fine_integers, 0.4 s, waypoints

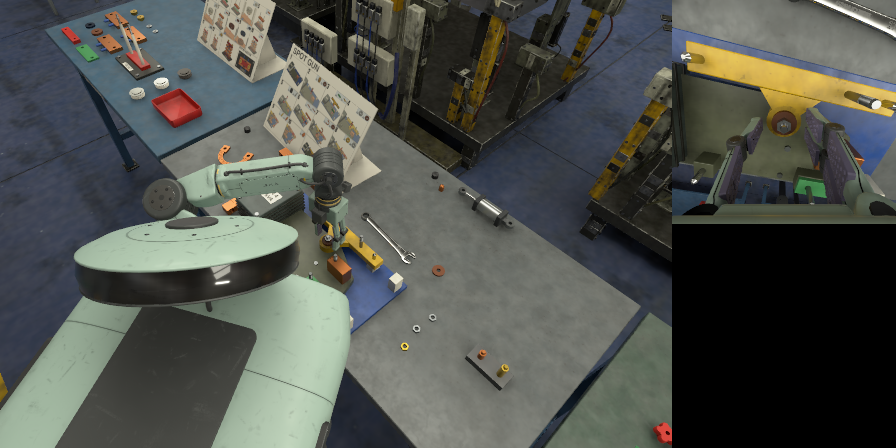R 567 -36 82, 0 1 -100, -35 -94 0, 54. Base. Camera -91 -245 1005, 59 17 -79, 28 -96 0
56667,-3609,8190,-30881,5520,92,5427,0,0,0

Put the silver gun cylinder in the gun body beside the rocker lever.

57571,-5563,12496,-30903,5378,86,5424,3,-6,0
